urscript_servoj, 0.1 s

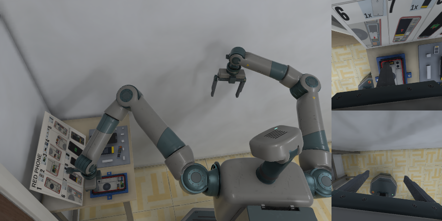R joints 107 10 -87 80 -75 98 -108, 618 23 288, 0 0 -100, 0 -100 0, 128. L joints 109 35 107 117 88 59 -49, 161 690 32, 0 0 -100, 98 18 0, 0. Torso joints 642. Base. Camera -321 378 1225, 65 -2 -76, 2 -100 4
servoj([1.8621, 0.1769, -1.5210, 1.3985, -1.3048, 1.7162, -1.8929]) # right
rq_move(0) # right
servoj([1.8990, 0.6118, 1.8626, 2.0380, 1.5369, 1.0211, -0.8476]) # left
rq_move(255) # left
set_torso([0.642])
set_base([0.000, 0.000, 0.0000])

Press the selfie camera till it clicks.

servoj([1.8631, 0.1798, -1.5201, 1.4013, -1.3040, 1.7165, -1.8927]) # right
servoj([1.9205, 0.5989, 1.8318, 2.0345, 1.5067, 1.0420, -0.8257]) # left
rq_move(203) # left
set_base([0.000, 0.000, -0.0001])
